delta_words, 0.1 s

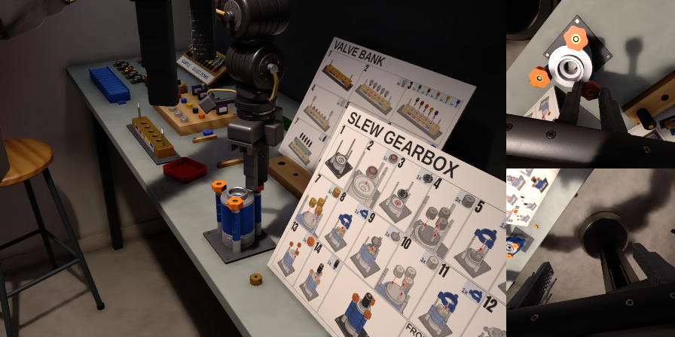R -56 123 425, 0 100 0, -16 0 -99, 110. L 0 446 829, 0 100 0, 50 0 87, 25. Camera 567, -1 46 89, 100 1 0

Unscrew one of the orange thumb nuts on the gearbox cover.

R near 1 L right 1 near 1 ccw 22 open 10
